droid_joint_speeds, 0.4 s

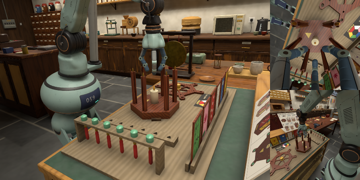R joints -5 14 109 0 50 4, 428 38 1002, -1 1 -100, 100 2 -1, 45, tips 0 -30 146, 27 15 146, -27 15 147. Torso joints 272. Base. Camera 802 -658 1212, -53 77 -36, 84 54 -6

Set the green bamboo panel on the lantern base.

[0.14, 0.08, -0.40, -0.15, 0.25, -0.06, 0.68, 0.000, 0.000, 0.000, 0.000, 0.000, 0.000, 0.000, 0.000, 0.000, 0.000, 0.000, 0.000, 0.000]
